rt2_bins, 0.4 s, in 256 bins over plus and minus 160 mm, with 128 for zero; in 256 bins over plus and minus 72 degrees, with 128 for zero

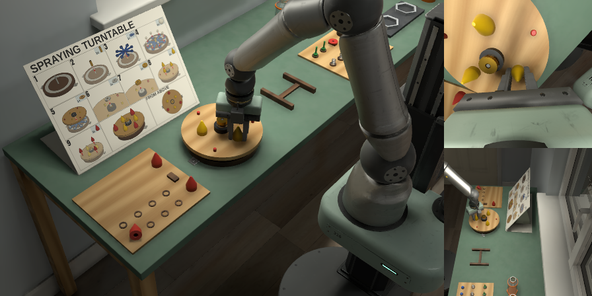R 113 -369 57, 0 0 -100, -56 83 0, 26. Camera 882 282 978, -53 -49 -69, -68 73 1

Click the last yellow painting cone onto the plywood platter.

0 128 128 137 128 128 128 255
